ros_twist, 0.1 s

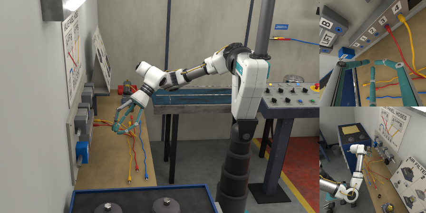R 584 98 1008, 57 43 -70, -56 -43 -71, 16, tips 0 -18 199, 11 6 199, -12 6 199. Base. Camera 427 1265 1656, -2 -91 -41, -100 0 4

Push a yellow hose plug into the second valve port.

twist: {linear: {x: -0.072, y: 0.118, z: -0.033}, angular: {x: 0.05, y: 0.01, z: 0.65}}
gripper: {position: 0.016}
thumb: {thumb_x: 0.000, thumb_y: 0.000, thumb_z: 0.000}
index: {index_x: 0.000, index_y: 0.000, index_z: 0.000}
middle: {middle_x: 0.000, middle_y: 0.000, middle_z: 0.000}
cmd_vel: {linear: {x: 0.000, y: 0.000}, angular: {z: 0.00}}
